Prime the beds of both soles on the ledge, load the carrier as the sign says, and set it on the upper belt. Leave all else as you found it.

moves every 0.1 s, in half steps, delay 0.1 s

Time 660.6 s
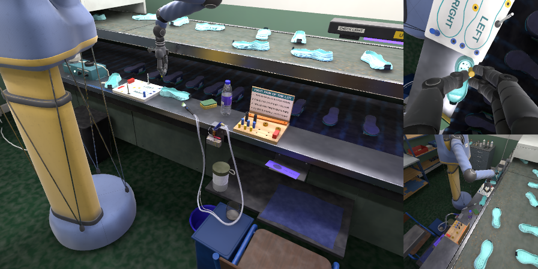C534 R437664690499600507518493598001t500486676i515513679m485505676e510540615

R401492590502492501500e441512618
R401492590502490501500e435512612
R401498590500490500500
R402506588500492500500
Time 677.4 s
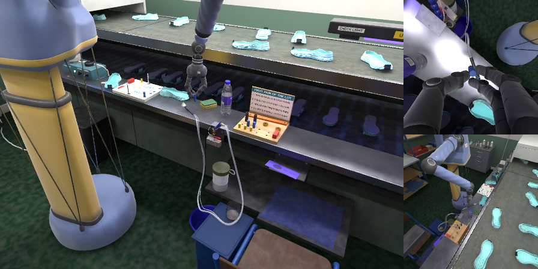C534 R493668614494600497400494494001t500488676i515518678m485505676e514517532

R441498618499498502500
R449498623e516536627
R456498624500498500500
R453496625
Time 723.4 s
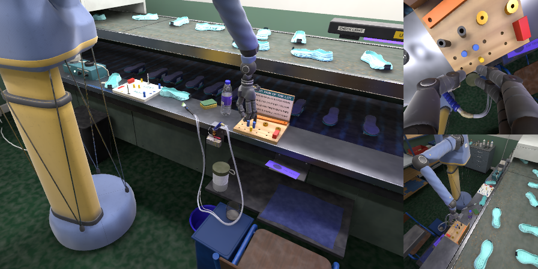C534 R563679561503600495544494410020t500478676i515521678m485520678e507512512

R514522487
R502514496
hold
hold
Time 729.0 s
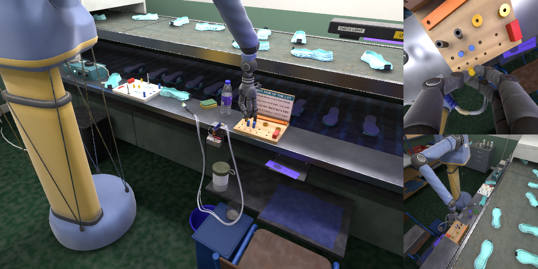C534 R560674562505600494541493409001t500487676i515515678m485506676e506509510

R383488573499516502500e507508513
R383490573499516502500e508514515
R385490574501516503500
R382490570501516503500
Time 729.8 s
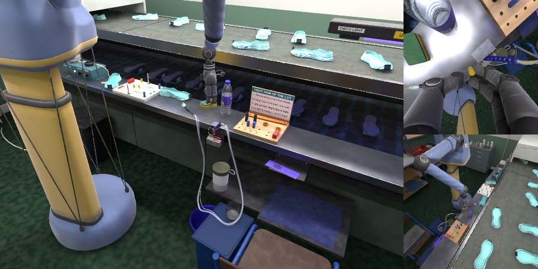C534 R513670593505600493518492402001t500487676i515515678m485506676e509512518

R385488570499516502500
R385490570500516500500
R385488570500516500500
R383488569499518502500
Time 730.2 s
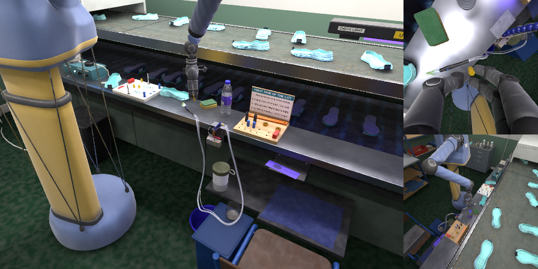C534 R489668608504600493507493400001t500487676i515515678m485506676e515518533

R383488569499518502500e519534612
R385488570499516502500e516530622
R384488571500516500500e510532633
R384490567500516500500e503534633
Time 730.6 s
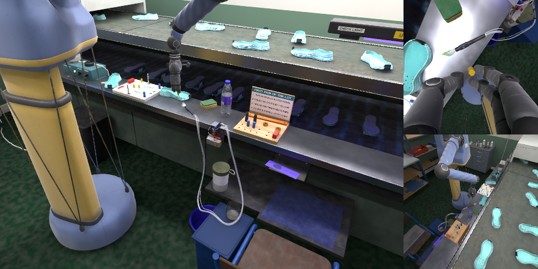C534 R465666623502600493494493400001t500487676i515515678m485506676e519525557

R383488569500516500500
R385488570499516502500
R384490567499518502500i500490496
R386488568500518500500e467532646
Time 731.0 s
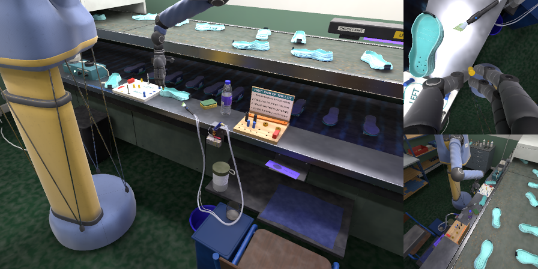C534 R441664639501600492483493402001t500487676i515515678m485506676e518533588

R386488568500516500500e457528647
R385488570500516500500e451526642
R383488569499516502500e439524638
R383488569500516500500
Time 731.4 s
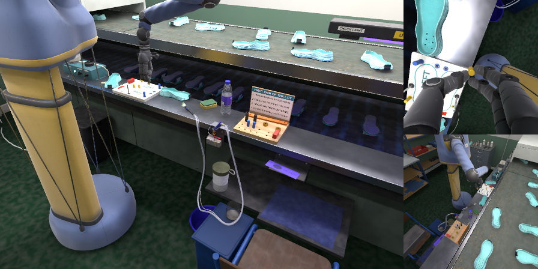C534 R417662654500600492471493405000t500487676i515515678m485506676e508540621

R383490569500516500500
R385492570502516501500
R386494568502516501500e417518607
R386498568500518500500e410508608
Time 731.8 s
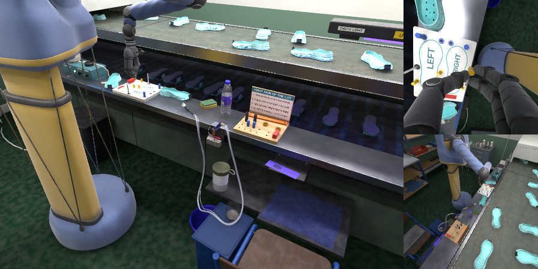C534 R393661669499600492460493409000t500487676i515515678m485506676e492546650

R391514564500516500500e406492606
R400532559500514500500e410496590
R420560547502512501500e422502569
R444580531502508501500e441522541
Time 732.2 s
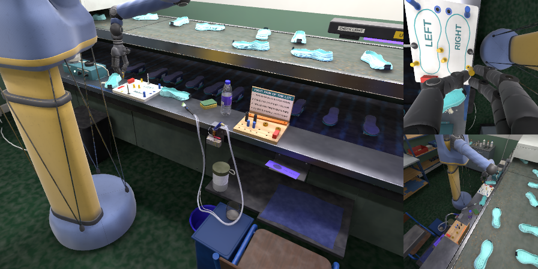C534 R370664684499600492449492414000t500487676i515515678m485506676e471546674

R474582515502504501500e469540511
R491572504e489548492
R501552498e500536487
R499532497
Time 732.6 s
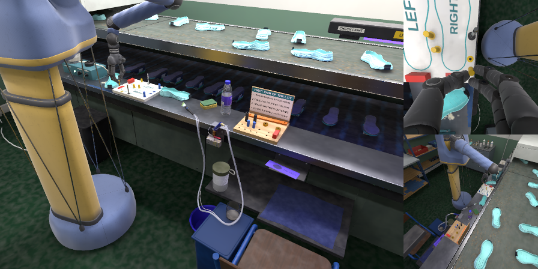C534 R363681689499600492446492416000t500487676i515515678m485506676e461552680

R498512499
hold
hold
hold
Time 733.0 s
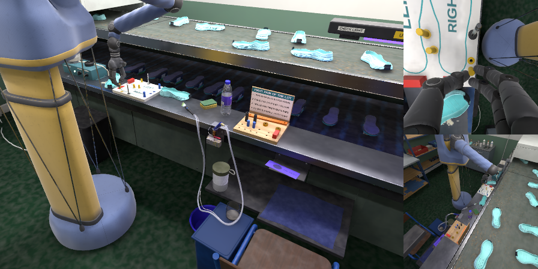C534 R363685688498600492446493416000t500487676i515515678m485506676e460555679

hold
hold
hold
R498500499
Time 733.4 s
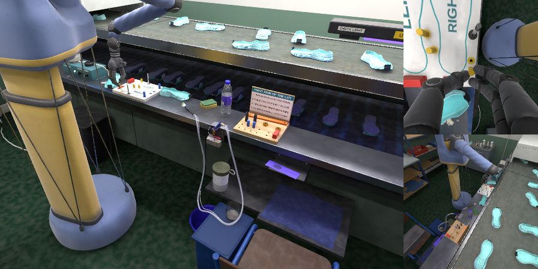C534 R363685688498600493446493416000t500487676i515515678m485506676e461555679

hold
hold
hold
R507502492497500501500
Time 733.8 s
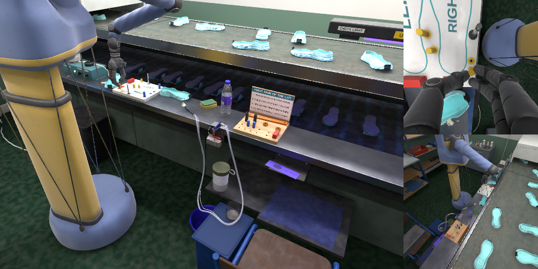C534 R363686688498600492446493416000t500487676i515515678m485506676e461556679

R514506487496500500500
R514510487496500500500
R507510490
R503508495
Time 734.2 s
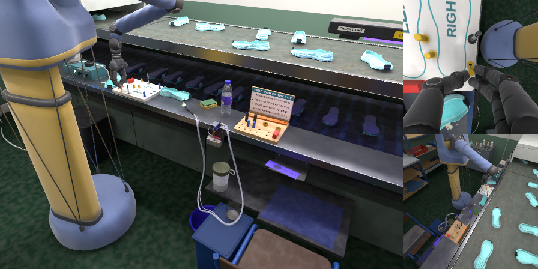C534 R365687687498599490446491416000t500487676i515515678m485506676e462556677

hold
hold
hold
hold
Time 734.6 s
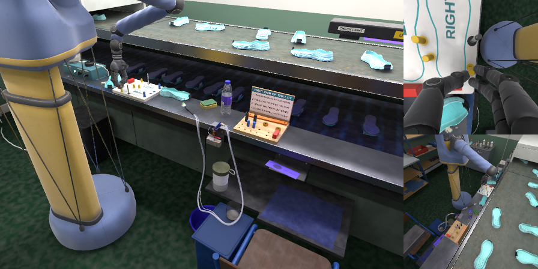C534 R366688686498599490446490417000t500487676i515515678m485506676e463557676

hold
hold
hold
R496496500
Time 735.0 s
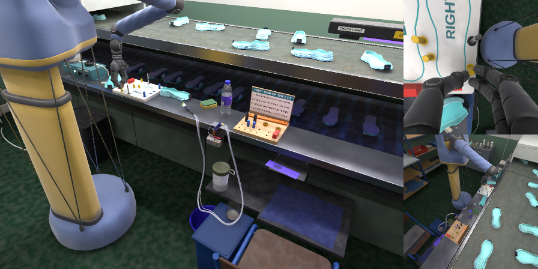C534 R366688686498599490446490417000t500487676i515515678m485506676e463557676

Rt500504499i500489496
R496498498
R498502499
R498502499
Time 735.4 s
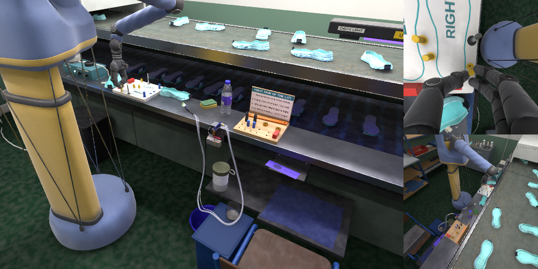C534 R366688686498599490446490417001t500486677i515514678m485506676e463557676

R498502499
R498502499
R498502499
R498502499
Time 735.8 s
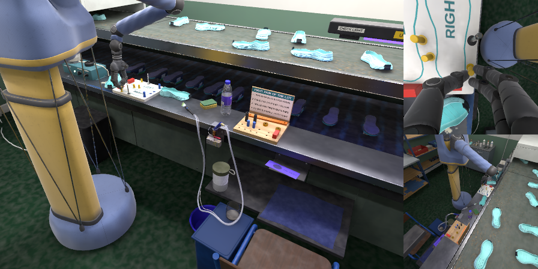C534 R366689686498599490446490417001t500486677i515513678m485506676e462558676

R496504498
R496504498
R498506499
R498506499
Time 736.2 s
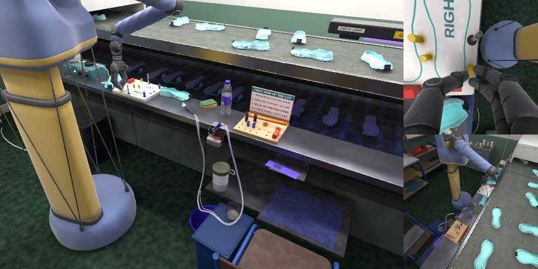C534 R366690686498599490446490417001t500486677i515513678m485506676e462558676

R498506499
R498506499t500506497i500491496
R498506499
hold
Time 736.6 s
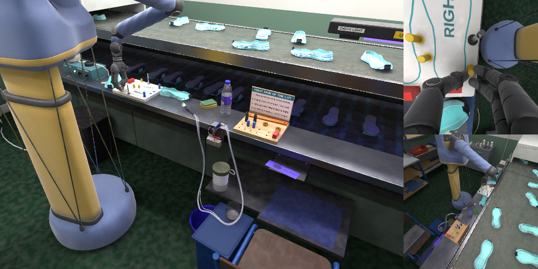C534 R366692686498599490446490417001t500486677i515514678m485506676e462560676

R498496499
hold
hold
hold
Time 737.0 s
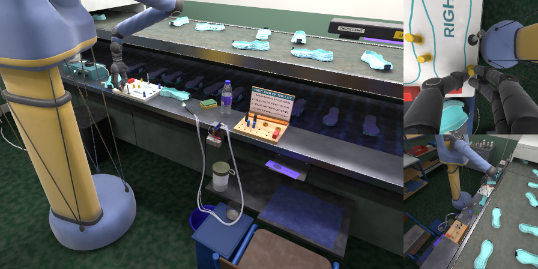C534 R366692686498599490446490417001t500486676i515514678m485506676e462560676

hold
hold
Rt500503499i500495498
Rt500501500i500499500
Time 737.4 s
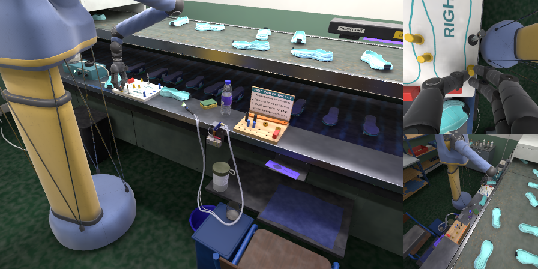C534 R366692686498599490446490417001t500486676i515514678m485506676e462560676

Rt500499500i500501500m500502500
Rt500497500i500502500m500503500
Rt500496499i500503499m500505500
Rt500493500i500507500m500511501
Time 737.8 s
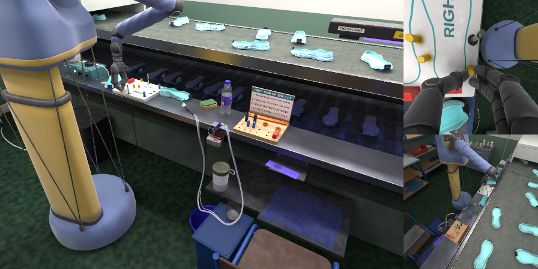C534 R366692686498599490446490417004t500484676i515516678m485507676e462560676

Ri500506500m500511501
Ri500503500m500509501
Rm500505501
Rm500503501
